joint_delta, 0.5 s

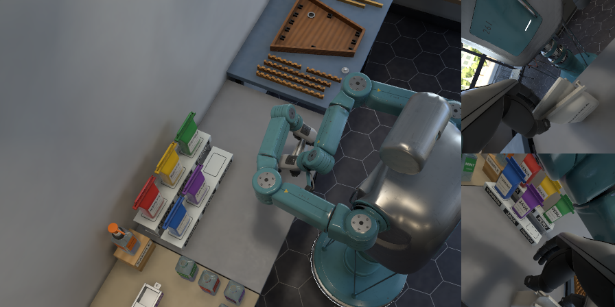R joints 100 -15 -93 95 56 -95 90, 385 153 209, 4 -13 -99, 96 29 0, 36, tips 15 22 124, 21 72 125, 4 73 125. L joints 88 15 -89 82 113 -77 -103, 434 -17 148, 21 -21 -95, 93 35 13, 20, tips 16 -28 124, 21 -64 125, 4 -62 125. Torso joints 313. Base. Camera 32 708 1641, 34 -30 -89, -74 -67 -6

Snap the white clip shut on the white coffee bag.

R498500498499499502500501t500500500i500500500m500500500 L511448488396557421482497t500498500i500501500m500502500 T502 B500500500
